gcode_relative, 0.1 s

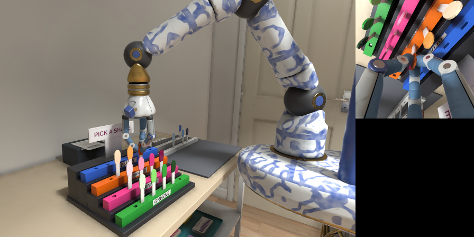R 434 325 133, -1 -1 -100, 100 -2 -1, 0, tips 0 -10 146, 5 4 145, -6 4 146. Base. Camera 28 758 325, 53 -83 -18, -84 -55 3

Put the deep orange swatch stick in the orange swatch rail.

G91 G1 X0.0 Y0.0 Z0.0 A0.0 B0.0 C0.0 S2.1
M100 (thumb) 0.0 -1.9 0.8
M100 (index) 1.4 1.8 0.8
M100 (middle) -1.5 1.8 0.8
